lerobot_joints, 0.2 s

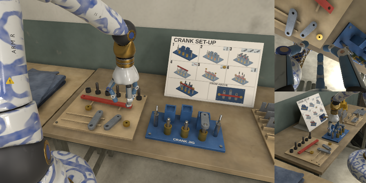R joints -32 21 -55 117 22 52 55, 436 -95 127, 1 0 -100, 0 -100 0, 35, tips 0 -43 146, 14 8 147, -15 9 146. Torso joints 513. Base. Camera -106 -269 537, 81 20 -54, 24 -97 0
{"j1.pos": -32.1, "j2.pos": 21.1, "j3.pos": -54.6, "j4.pos": 116.7, "j5.pos": 22.2, "j6.pos": 52.2, "j7.pos": 55.5, "grip.pos": 25, "thumb_x.pos": 0.0, "thumb_y.pos": -42.7, "thumb_z.pos": 146.3, "index_x.pos": 14.4, "index_y.pos": 8.5, "index_z.pos": 147.0, "middle_x.pos": -14.7, "middle_y.pos": 8.8, "middle_z.pos": 146.4, "t1.pos": 512.8, "forward.pos": 0.0, "left.pos": 0.0, "turn_left.pos": 0.0}

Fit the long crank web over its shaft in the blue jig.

{"j1.pos": -42.0, "j2.pos": 19.7, "j3.pos": -55.4, "j4.pos": 119.5, "j5.pos": 21.4, "j6.pos": 51.0, "j7.pos": 63.9, "grip.pos": 25, "thumb_x.pos": 0.0, "thumb_y.pos": -42.8, "thumb_z.pos": 146.2, "index_x.pos": 14.6, "index_y.pos": 8.8, "index_z.pos": 147.3, "middle_x.pos": -14.9, "middle_y.pos": 8.8, "middle_z.pos": 146.4, "t1.pos": 513.4, "forward.pos": -0.1, "left.pos": 0.2, "turn_left.pos": 0.0}
